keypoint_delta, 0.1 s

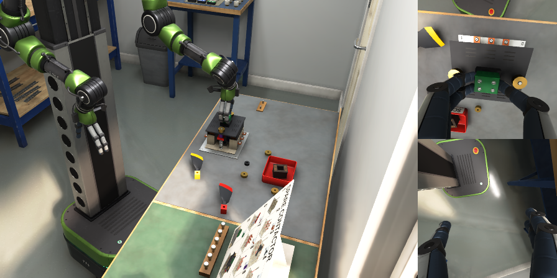R -409 844 1146, 3 100 -4, 77 -4 -64, 126, tips 0 -75 146, 12 74 147, -12 74 147. L 91 858 1350, -1 100 -6, 33 6 94, 33, tips 0 24 144, 12 -26 146, -12 -26 146. Base. Camera 1732, 1 58 81, 100 -2 0

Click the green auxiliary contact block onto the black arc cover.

R500500500500500500500500500i500500500m500500500 L499515500493499487503500515t500467484i500529489m500530488 B500500500
